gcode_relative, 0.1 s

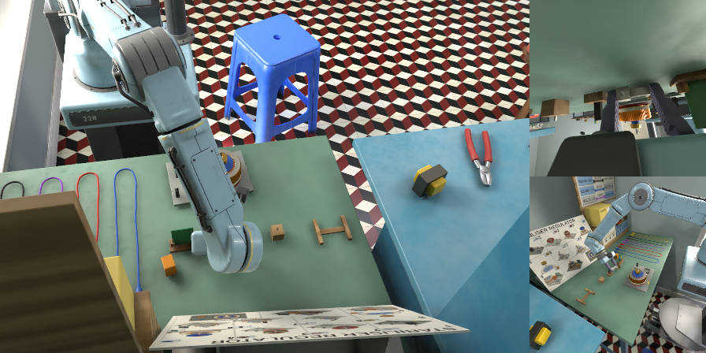R 547 235 15, -58 7 -81, -11 -99 0, 40. Base. Camera 1067 154 875, -61 16 -78, 20 98 5

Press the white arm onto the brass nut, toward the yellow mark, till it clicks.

G91 G1 X-0.2 Y-0.7 Z0.2 A-0.4 B0.0 C0.0 S0.7
